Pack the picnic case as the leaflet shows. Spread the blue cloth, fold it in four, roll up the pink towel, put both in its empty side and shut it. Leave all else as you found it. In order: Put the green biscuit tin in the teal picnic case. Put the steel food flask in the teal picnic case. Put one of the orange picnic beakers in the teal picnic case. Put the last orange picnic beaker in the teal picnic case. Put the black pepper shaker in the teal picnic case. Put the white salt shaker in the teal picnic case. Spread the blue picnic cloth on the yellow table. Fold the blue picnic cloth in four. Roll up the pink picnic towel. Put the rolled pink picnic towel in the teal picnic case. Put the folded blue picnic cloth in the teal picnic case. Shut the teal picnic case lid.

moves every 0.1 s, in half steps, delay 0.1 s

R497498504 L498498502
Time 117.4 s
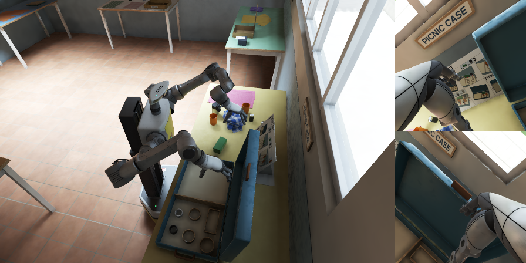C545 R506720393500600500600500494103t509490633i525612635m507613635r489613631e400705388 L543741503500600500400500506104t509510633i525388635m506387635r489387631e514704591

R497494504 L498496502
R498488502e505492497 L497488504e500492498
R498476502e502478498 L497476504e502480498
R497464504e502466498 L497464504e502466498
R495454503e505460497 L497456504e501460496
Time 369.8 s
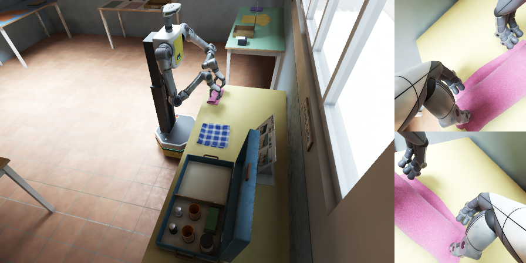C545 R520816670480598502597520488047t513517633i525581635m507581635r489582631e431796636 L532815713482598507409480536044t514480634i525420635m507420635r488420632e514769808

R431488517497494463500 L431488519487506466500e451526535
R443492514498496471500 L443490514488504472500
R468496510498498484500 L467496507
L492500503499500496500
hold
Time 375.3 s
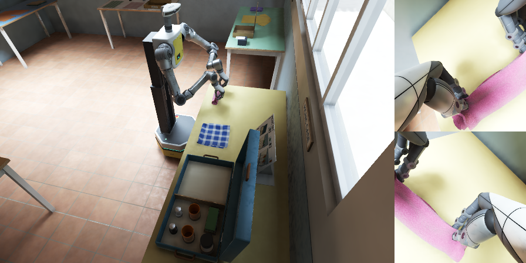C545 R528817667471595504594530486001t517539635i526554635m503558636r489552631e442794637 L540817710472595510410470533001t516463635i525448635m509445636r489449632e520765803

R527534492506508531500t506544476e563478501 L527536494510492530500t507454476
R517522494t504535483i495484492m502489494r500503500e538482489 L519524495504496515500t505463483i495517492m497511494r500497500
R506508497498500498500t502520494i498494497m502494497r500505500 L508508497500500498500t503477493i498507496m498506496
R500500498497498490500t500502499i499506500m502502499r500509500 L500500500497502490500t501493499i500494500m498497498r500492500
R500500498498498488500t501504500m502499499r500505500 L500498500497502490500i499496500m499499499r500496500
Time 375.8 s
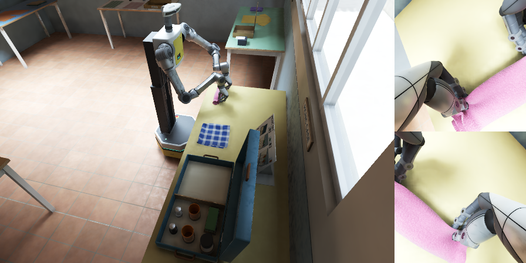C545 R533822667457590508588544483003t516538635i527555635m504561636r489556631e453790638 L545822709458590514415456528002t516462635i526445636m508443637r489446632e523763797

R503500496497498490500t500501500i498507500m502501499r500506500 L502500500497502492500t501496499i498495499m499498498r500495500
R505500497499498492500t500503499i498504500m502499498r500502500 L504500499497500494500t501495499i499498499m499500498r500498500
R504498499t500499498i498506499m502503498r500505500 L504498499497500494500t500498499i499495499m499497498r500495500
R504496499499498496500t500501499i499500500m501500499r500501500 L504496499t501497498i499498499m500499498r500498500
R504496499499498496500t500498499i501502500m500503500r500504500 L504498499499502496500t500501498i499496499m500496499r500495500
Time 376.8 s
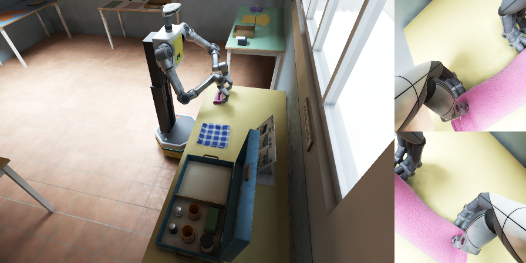C545 R536822665465593506592536484022t515531633i525569635m506569635r489569631e451790636 L548822708466593511412465530020t516467633i524430635m506431635r488431631e522764798

R504496499t499492500i500506500m500506500r500506500 L504496499t498510500i500495500m500494500r500494500
R504492499500498498500t499495501i500503500m500503500r500503500 L504492501498500498500t499506500i500498500m500498500r500498500
R500472500501498496500t499495501i500505500m500505500r500505500 L500472500499500496500t499506500i500496500m500496500r500495500
R494452501499498492500t500500501 L492452501497502492500t500501501i500497500
R477454505497496479500t500498500i500506500m500506500r500506500 L477454505493506481500t500502501i500494500m500494500r500494500
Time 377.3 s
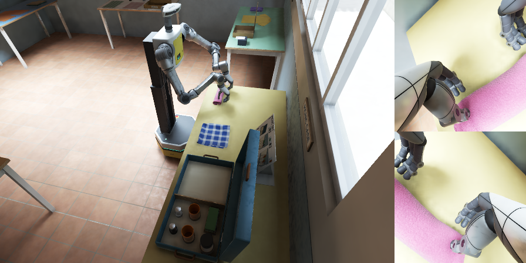C545 R537818665468594505593533485037t514522634i525576635m507576635r489577631e452790635 L549818708469594511411467531037t514478633i525425636m506425635r488424632e523762798

R460472509494492469500t499495500i500508500m500507500r500507500 L462472511490508470500t499504500i500492500m500492500r500492500
R448484513495490465500t499492500i500510500m500509500r500509500 L449484515487508466500t499508500i500490500m500490500r500490500
R445486515495490465500t499493500i500508500m500508500r500508500 L445486515487508466500t499508500i500492500m500492500r500492500
R450488513497494467500 L448488513486508470500e464520537
R454490510498496471500 L456490512489506474500
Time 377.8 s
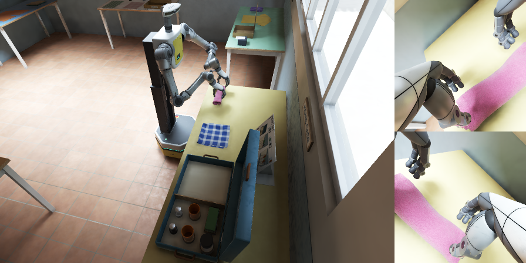C545 R528811667495600500599505491057t513515634i525588636m507588635r489588631e437794632 L540811710495600502408495539057t513486634i525412636m506412635r488411632e517766807

R471496508501498482500t500499500 L471496508492504485500
hold
R498500502
hold
R498498500 L498498500
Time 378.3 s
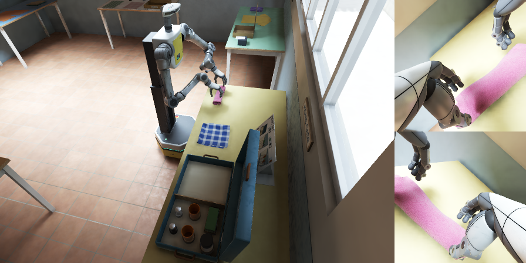C545 R524811669505600500600495492059t512513634i525589636m507589635r489589631e425795631 L536811712505600497409505541059t512487634i525412636m506412635r488411632e513768812

hold
R498500500t500497500i500503500m500503500r500503500 L498498500t500502500i500497500m500497500r500498500
R502504498500500502500t499494500i500506500m500506500r500506500 L500504498502500502500t499506500i500494500m500494500r500494500
R506508497499500504500t499492500i500508500m500508500r500508500 L505508497t499508500i500492500m500492500r500492500
R508510497499500506500 L506510497501500504500
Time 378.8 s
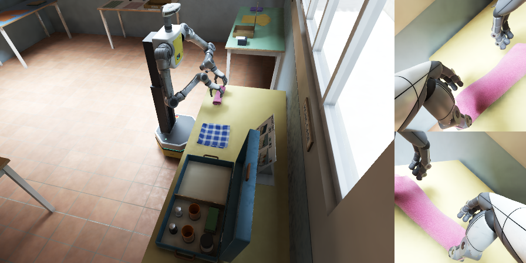C545 R524811668504600500600496492068t512509634i525593636m507593635r489594631e425795631 L536811711504600498409504541068t512491634i525407636m506407635r488406632e513768812

R508510497 L506508499503500505500
R508508497501500504500 L504508499503500505500
R506514497 L502514498m500499500
R502530498500500502500 L500532498
R498544500t500499500i500501500m500501500r500501500 L498544500t500501500i500499500r500499500
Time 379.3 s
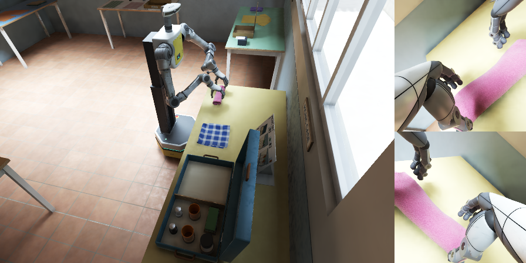C545 R526814668500600500600500492076t511505634i525597636m507597635r489598631e428795631 L537814711500600500409500541076t511495634i525403636m506403635r488402632e514768810

R498550500e484500498 L496550499e488512498
R498544500t500501500i500499500m500499500r500499500 L498544502t500498500i500501500m500501500r500502500
R498530500t500508500i500496500m500497500r500494500 L500528502t500492500i500504500m500502500r500506500
R498514500t500501500i500499500m500499500r500499500 L498514502t500499500i500499500m500501500r500501500
Li500499500
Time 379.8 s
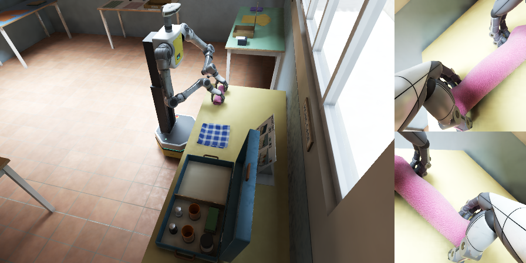C545 R527825667500600500600500492071t512508634i525595636m507596635r489595631e425795631 L538825711500600500409500541071t512492634i525404636m506404635r488406632e510771810

Rr500502500 Li500499500
L498500500
Rt500502500i500497500m500497500r500497500 Lt500498500i500502500m500503500r500502500
Rt500507500m500498500r500495500 Lt500496500m500501500r500505500
Rt500499500i499500500m500499500r500499500 Lt501485500i500508500m500504500
Rt500500499i500499500m500499500r500499500 Lt500499500i500502500m500502500r501500500
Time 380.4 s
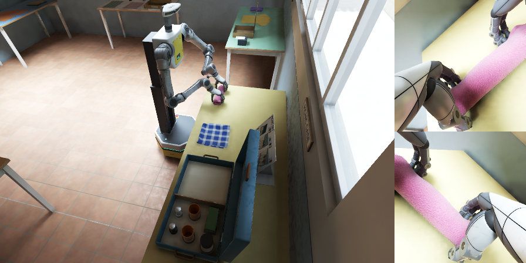C545 R527826667500600500600500492069t512509634i525594636m507595635r489593631e424795631 L538825711501600500409501541071t512491634i525404635m506405635r488407632e510771810

Rt500510500i500493500m500496500r500497500 Lt500501500m500501500r500501500
Rt500500499i500499500m500499500r500499500 Li500501500m500503501
Rt500501500i500499500m500498500r500499500 Li500503500
Rt500498500 Lm501503500
Rt500503500i500496500m500497500r500497500 Lt500498500m500503500r500503500
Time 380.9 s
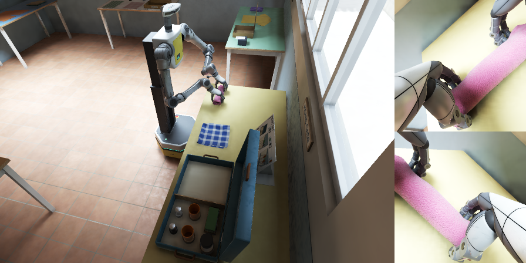C545 R527826667500600500600500492065t512511634i525592636m507592635r489592631e424795631 L537825711501600500409501541064t512489634i525409635m506409636r488408632e510771810

Rt500506500i500497500m500498500r500495500 Lt500495500i500503500r500505500
Rt501519498i499490499m500495499r500495500 Lt501481498i499511499m500506499r500505500
Rt502530495i499484498m500491498r500495500 Lt502469494i499519498m500510498r500505500
Rt502529493i499483497m500489498r500495500 Lt503467492i499521497m500513498r500506500
Rt500514497i500489499m500491500r500493500 Lt501482495m500511499r500508500
Rt498503499i500494499r500494500 Lt499494499i499508499
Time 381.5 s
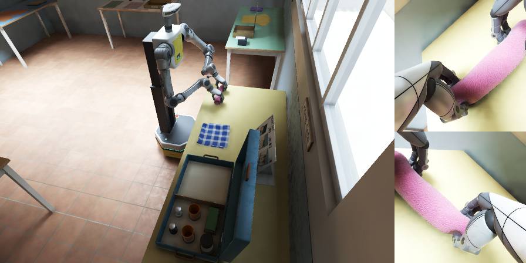C545 R527826667500600500600500492025t517538630i524577634m507582634r489585631e424795631 L537826711501600500409501541023t517461630i524425634m506420634r488416632e510771810

Rt497494502i500500501m500499500r500498500 Lt497506502i500501500m500500501r500501500
Rt497485503i500505501m500503500r500502500 Lt496517504i500493501m500495501r500497500
Rt497483503i500507501m500504501r500504500 Lt496520503i501491501m500494501r500495500
Rt497485502i500506501 Lt497517502i501491501m500495501
Rt499493500i500503500
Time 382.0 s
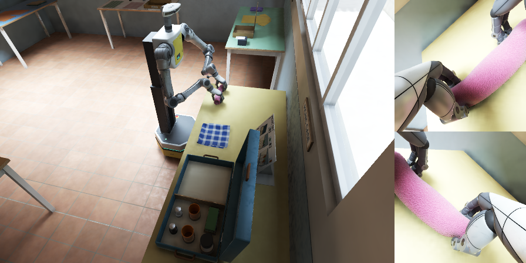C545 R527826667500600500600500492040t514525633i525580635m507582635r489582631e424795631 L537826711500600500409500541039t514475634i524420635m507419635r488418632e510771810

Rt500498500 Lt500502500i500499500
hold
Rt500501500r500497500 Lt501496500i500504500m500503500r500503500
Rt501511499i500495499m500497499r500494500 Lt501490499i499505499m500503499r500506500
Rt502521496i499489498m499494498 Lt502480496i499510498m500506498
Rt502529493i499484497m499491498r500496500 Lt502475494i499513498m500508498r500505500
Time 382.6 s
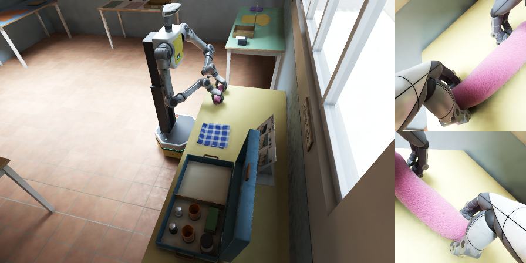C545 R527826667500600500600500492045t514521634i525582635m507582635r489581631e424795631 L537826711500600500409500541043t514478634i525419635m507419635r488419632e510771810

Rt502528491i499483497m500489498r500496500 Lt502477493i499514497m500509498r500504500
Rt500516495i499488498r500495500 Lt500488497i499509499r500505500
Rt500510497i499490498m500493499r500494500 Lt499495499i500506499m500505500r500506500
Rt499506499i500492499r500494500 Lt499499501i500504500
Rt499507498m500494499r500494500 Lt499495499i500506499m500504500r500504500
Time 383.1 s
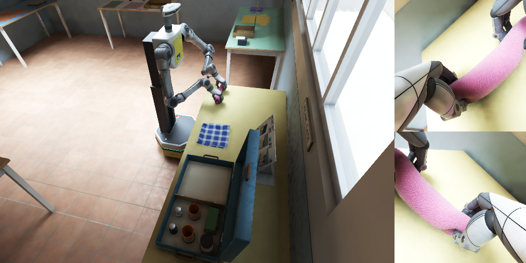C545 R527826667500600500600500492016t517540631i524571634m507573634r489574632e424795631 L537826711500600500409500541014t517459630i524430634m507427634r488427632e510771810

Rt499506499 Lt499496499m500504500r500504499
Rt501515495i499488497m500493499r500496499 Lt500488496i499510497m500506499r500504499
Rt501518493i499487496m500492498r500496499 Lt500486495i499510497m500507498
Rt503528488i498482494m499489497 Lt502477490i498515495m499509497r500503500
Rt503531486i497480493m499488496 Lt503472486i498519493m499511496
Rt503532484i497479492r500496499 Lt503471485i498520492m499511496r500503500
Rt504533483i498478491m500487495r500495499 Lt503470485m500511496
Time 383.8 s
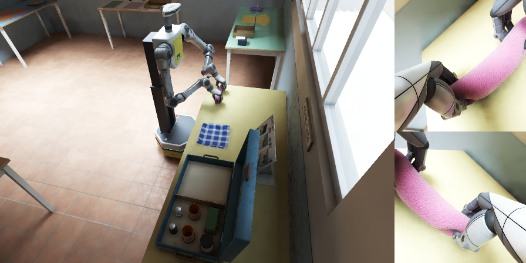C545 R527825667500600500600500492013t517540632i524568634m506569635r489569632e424795631 L537826711500600500409500542008t518457631i524433634m506432634r488432632e510771810

R498500500t504533483 Lt503471485i498520492r500503499
R498500500500500500500t504533483 Lt503470485i498521492m500512496r500504499
R498486500t504533483i497477491m499486495r500495499 L498486502t503470485
R498458500t504533483r500492497 L498456500t503470484m499513495
R498432502t504534483 L500432500t503469484i497522491r500505499
R498422502t504534483r500492497 L500422500t503469483m499513495e529472498
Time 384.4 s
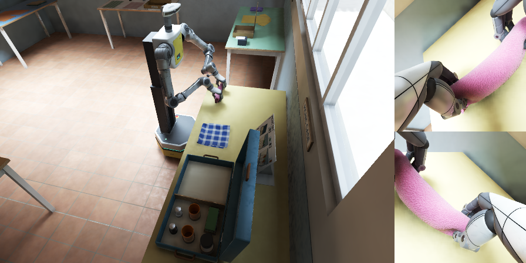C545 R526822667500600500600500492012t517540632i525568635m506569635r489567632e425795631 L537822711501600500409501541007t518457631i525434634m507432635r488433632e511770810

R498424502t504534483r500494498 L498424500t503469483e531472496
R498424500t504534483 L498424500t504469483m500513495r501508497e531472492
R498424500t504534483r500494498 L498424500t504468483e529474492
R500422500t504535483 L498422500t504468483e528472490
R498424500t504535483 L498422500t504468483m499513495e528470488
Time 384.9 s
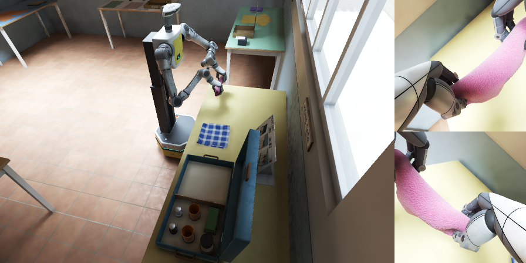C545 R526801667500600500600500492012t517540632i525568635m506568635r488566631e434794630 L538801711501600500409501541007t518457631i526434634m507433635r489435632e518764810

R498424500t504535482 L498424502t504468483e528470488
R498438502t504535482i496476491m500486494 L498438502t504468483e526474489
R498464502t504535482 L498466500t504468483
R498488500t504535482 Lt504468483
Rt504535482m499486494 Lt504468483
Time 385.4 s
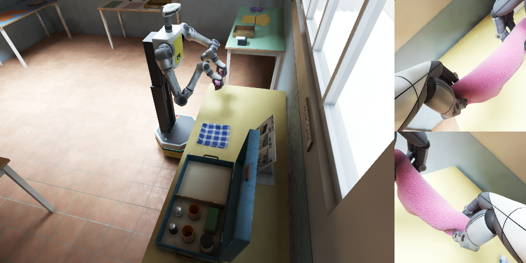C545 R526787668500600500600500492012t517540632i523568635m507568635r488565631e445791631 L538787711501600500409501541007t518457631i526434634m507433635r489435632e524758807

Rt504535482r500494498 Lt504468483
Rt504535482 Lt504468483
R498500500t504536482 Lt504468483
R500502500t504536482i499475490 Lt504468483
Rt504536482 Lt504468483
Rt504536482 Lt504468483
Rt504536481m500486494 Lt504468483
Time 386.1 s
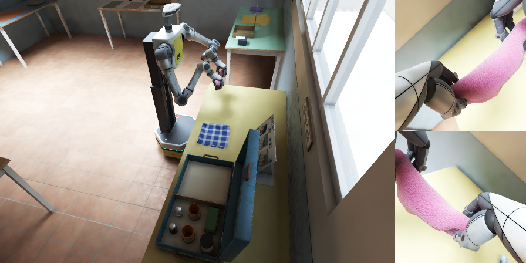C545 R527787668500600500600500493011t517540632i522568635m506568635r488564631e445791631 L538787711500600500409500541007t518457631i526434634m507433635r489435632e524758807

R498498500t504536481 Lt504468483
Rt504536481 Lt504468483
Rt504536481 Lt504468483 B500497500
Rt504536481 Lt504468483 B500492500
R498498498t504536481 Lt504468483 B499486500
Rt504536481 Lt504468483 B499480500
Rt504536481 Lt504468483 B498474500
Rt504536481 L496498497500500500500t504468483 B498468500
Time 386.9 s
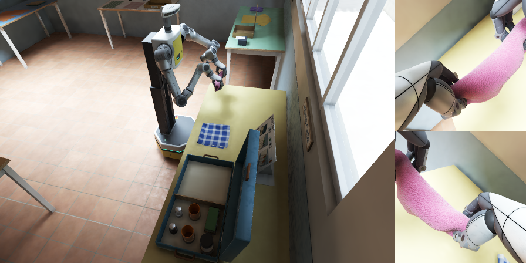C545 R526787663500600499600500493011t517540632i522568635m506568635r488564631e444791626 L536787706500600500409500541007t518457631i526434634m507433635r489435632e522758802

Rt504536481 Lt504468483 B498463500
Rt504536481 Lt504468483 B498457500
Rt504536481 Lt504468483 B498452500
Rt504536481 Lt504468483 B497447501
Rt504536481 Lt504468483 B497443501
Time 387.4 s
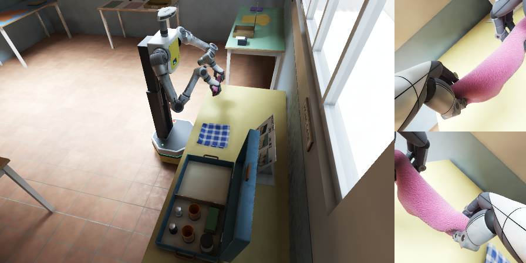C545 R519787644500600499600500493011t517540632i522568635m506568635r488564631e438791607 L530787687500600500409500541007t518457631i526434634m507433635r489435632e516758783

Rt504536481 Lt504468483 B496439500
Rt504536481 Lt504468483 B497435500
Rt504536481 Lt504468483 B496432500
Rt504536481 Lt504468483 B496429500
Rt504536481 Lt504468483 B496427500
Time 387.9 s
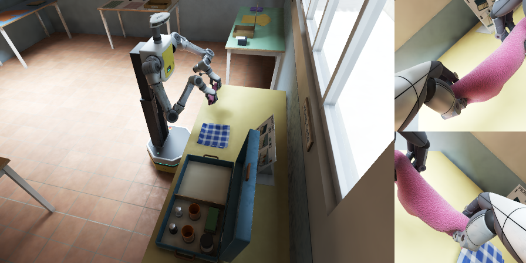C545 R509787614500600500600500493011t517540632i522568635m506568635r488564631e428791576 L520787657500600500409500541007t518457631i526434634m507433635r489435632e506758753

Rt504536481 Lt504468483 B496424500
Rt504536481 Lt504468483 B496423500
Rt504536481 Lt504468483 B496422500
Rt504536481 Lt504468483 B496423501
Rt504536481 Lt504468483 B496423501
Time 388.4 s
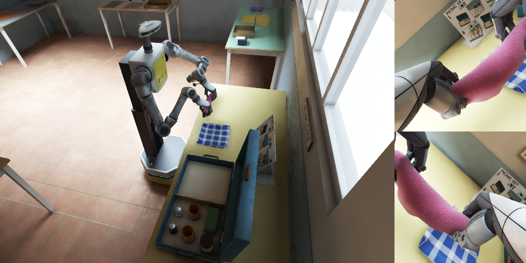C545 R498787580500600500600500493011t517540632i522568635m506568635r488564631e416791539 L509787623500600500409500541007t518457631i526434634m507433635r489435632e494758716

Rt504536481 Lt504468483 B496423500
Rt504536481 Lt504468483 B496423500
Rt504536481 Lt504468483 B496425500
Rt504536481 Lt504468483 B496428500
Rt504536481 Lt504468483 B496431500
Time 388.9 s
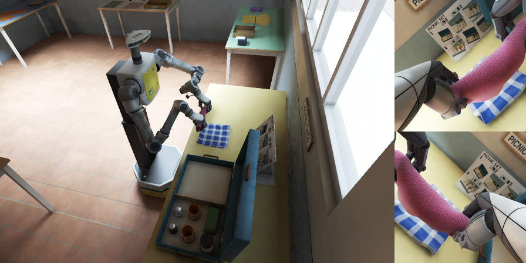C545 R485787538500600500600500493011t517540632i522568635m506568635r488564631e404791502 L495787582500600500409500541007t518457631i526434634m507433635r489435632e481758678

Rt504536481 Lt504468483 B496433500
Rt504536481 Lt504468483 B497437500
Rt504536481 Lt504468483 B497441500
Rt504536481 Lt504468483 B497445501
Rt504536481 Lt504468483 B497449501
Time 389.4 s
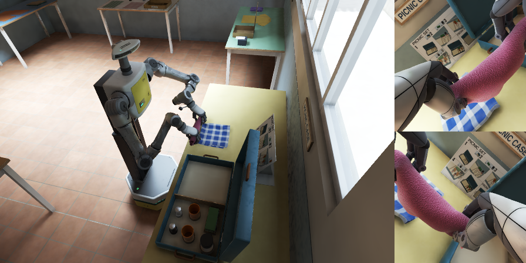C545 R474787506500600500600500493011t517540632i522568635m506568635r488564631e393791469 L485787549500600500409500541007t518457631i526434634m507433635r489435632e471758646

Rt504536481 L497498504500500500500t504468483 B498454500
Rt504536481 Lt504468483 B498460500
Rt504536481 Lt504468483 B498465500
Rt504536481 Lt504468483 B498471500
Rt504536481 Lt504468483 B499476500
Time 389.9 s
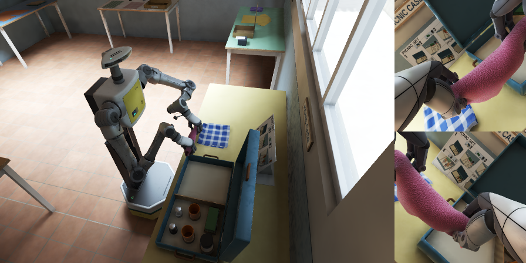C545 R468787484500600500600500493011t517540632i522568635m506568635r488564631e386791448 L478787527500600500409500540007t518457631i526434634m507433635r489435632e464758624

Rt504536481 Lt504468483 B499483500
Rt504536481 Lt504468483 B499489500
Rt504536481 Lt504468483
Rt504536481 Lt504468483
Rt504536481 Lt504468483
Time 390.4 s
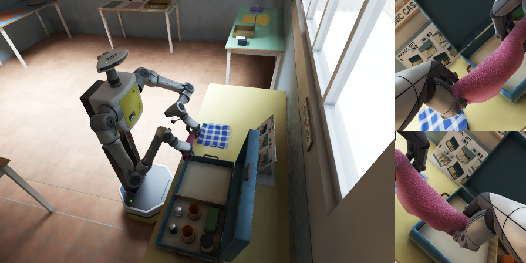C545 R465787476500600500600500493011t517540632i522568635m506568635r488564631e384791440 L475787520500600500409500541007t518457631i526434634m507433635r489435632e461758616

Rt504536481 Lt504468483
Rt504536481 Lt504468483
Rt504536481 Lt504468483
Rt504536481 Lt504468483
Rt504536481 Lt504468483
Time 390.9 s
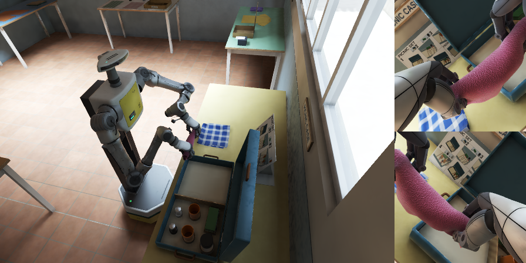C545 R465787477500600500600500493011t517540632i522568635m506568635r488564631e384791440 L475787520500600500409500541007t518457631i526434634m507433635r489435632e461758617

Rt504536481 Lt504468483
Rt504536481 Lt504468483
Rt504536481 Lt504468483
R503498494t504536481 L503498494t504468483
R512500484500500498500t504536481 L512500484500500498500t504468483
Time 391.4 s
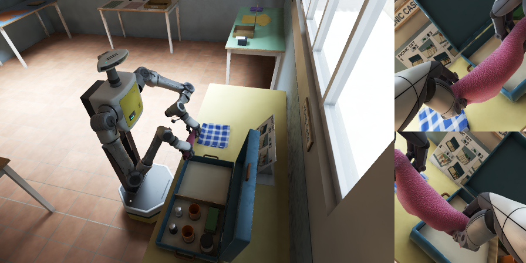C545 R465787477500600500600500493011t517540632i522568635m506568635r488564631e384791440 L475787520500600500409500541007t518457631i526434634m507433635r489435632e461758617

R529502464501500496500t504536481 L529502464499500496500t504468483
R549504440499500494500t504536481 L549504440497500495500t504468483
R561506422499500492500t504536481 L563504424497500494500t504468483
R568506415499500492500t504536481 L570506417497500492500t504468483e526488433
R570506415499502490500t504536481 L570506417495500491500t504468483e524486431
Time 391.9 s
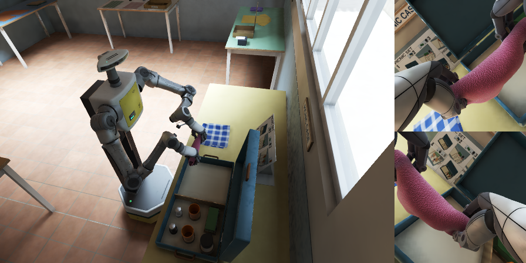C545 R477789464503600500600497494011t517540632i522568635m506568635r488564631e385788434 L487788507503600499408503540007t518457631i526434634m507433635r489435632e465758607

R570504415499502490500t504536481 L570504417495500491500t504468483e518488430
R570504417499500490500t504536481 L570504417495500491500t504468483i495522491e514488427
R570504415499500490500t504536481 L572504417495500491500t504468483e513486425
R570506415499500490500t504536481 L572506417495500491500t504468483m499514494e509486424
R572504415500502488500t504535481 L572506417495500491500t504468483e505484420
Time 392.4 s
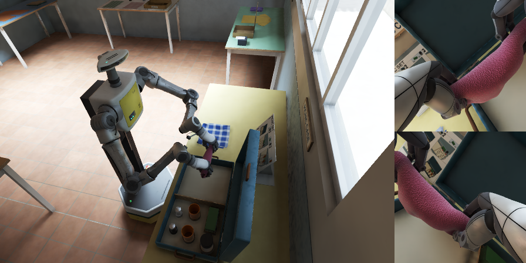C545 R496791442509600500599491494011t517540632i522568635m506568635r488564631e389782425 L506791485509600497409510540007t518457631i522433635m507434635r489436631e470754588

R570510417498502488500t504535481 L572512419493500491500t504468483e501486419
R568522421498502488500t504535482 L569524425493500489500t504468483e493492420
R559546436498500488500t504535482 L561544440494500487500t504468483e484506429
R544574458498500486500t504535482 L546574462494498487500t504468483i500523490e471524447
R527590482498502488500t504535482 L529590484493498489500t504468483e467536465
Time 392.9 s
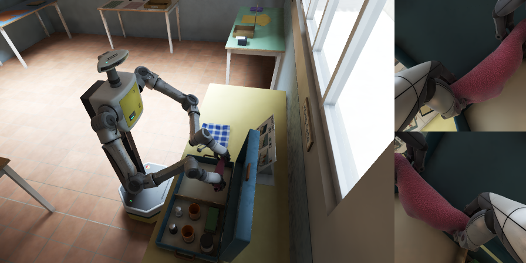C545 R514798423518598499598482494011t517541632i522568636m506568635r488564631e395776420 L524798466516598494410518540006t518456631i522433635m506434635r489437631e470751568

R511584495497502490500t504535482 L512584498493498491500t504468483e469538477
R500570502t504535482m500485494 L499572506t504468483i499524490
R489558505498500498500t504535482 L487558506498500498500t504469483
R483546506500500500500t504535482 L483546508500500500500t504468483
R481538507500500502500t504535482 L481538505500500502500t504468483
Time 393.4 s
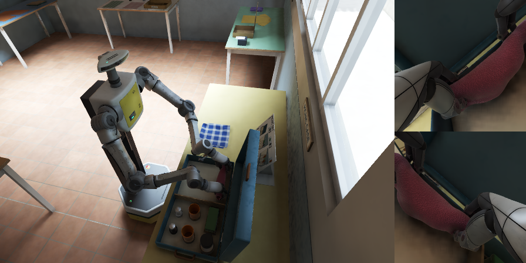C545 R515818421522598499597478494011t517541632i522568636m507568636r488564631e393781426 L526817465520598492411522539006t518456631i527435635m506434635r489436631e463759562

R485526506t503531485i500477491m499488495r501497499 L485528506500500502500t503471486i495519492m500511495r500504498
R493514505t500512495i502492497m500499498r501507500 L493514505t499491496i496504497m500499498r500493500
R497504504500502500500t497485502i502511500m500514500r500514500 L497506506t496518502i498486500m500485500r500486500
Rt495473502i502518500m500517500r500518500 Lt495530503i500479501m500480501r500482500
R498492502500500500500t495472501i501518499m500517499r500516500 L497494504t495531502i500480501m500482500r500486500
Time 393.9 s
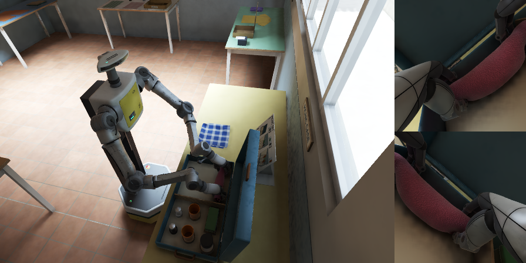C545 R513823422521598499598479494027t516533633i524575636m507577636r489575631e390783428 L524823465519598492410521539024t516465632i524426635m506424635r489426631e460762562

R494480503t496477499i501511499m500508499r500511500 L495478503t496523501i500490500m500492500r500489500
R492464503t498485499i500502500m500502500r500505500 L494464503t497516500i500498500
R491448505t500499500 L490448503t500503500i500501500m500501500e519478511
R487440506t501510501i499496500m500499500r500498500 L485440504t501496500
R481438507500500502500t502525499i499489499m500495499r500495500 L481438507502500502500t501494500
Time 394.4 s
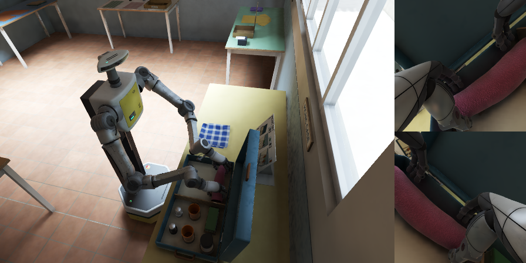C545 R512815422521598499598479494063t512508633i525588635m506588635r489588631e389782426 L522815465520598491410521539064t512492634i525412635m506412635r489412631e462761564

R471432508t500500501i500501500m500499500r500501500 L470434510
R458422512501500504500t499495500i501504500m500501500r500502500 L458424512501500504500t500498500
R454426514t499493500i501505500r500502500 L454426514501500504500e520480517
R462444513499500504500t500498500r500501500 L462442511t500499500
R477466507499500504500 L477464507502500502500
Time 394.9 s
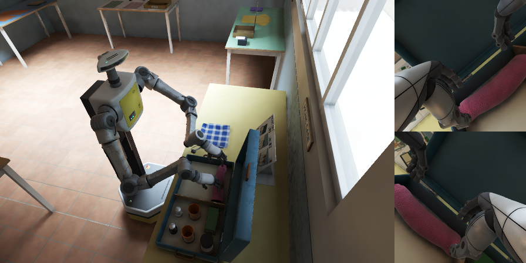C545 R503798425519598499598481493056t513515634i525587635m506587635r489588631e386780420 L513798468517598492410519539058t512487634i525412635m506412635r489412631e467756570

hold
L497496504502500502500
hold
R497496504
hold
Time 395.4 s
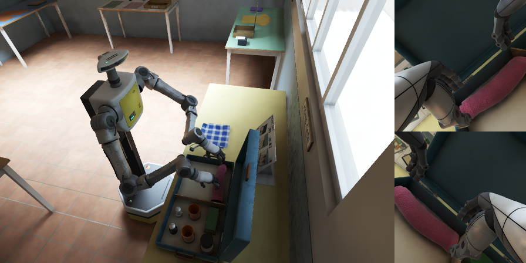C545 R501795425518598499598482493057t513514634i525587635m507587635r489588631e385779419 L512795468516599493410517539058t513486634i525412635m506412635r489412631e468755571

hold
R497496504 L500498502
R499494506 L502498502
hold
L499498504
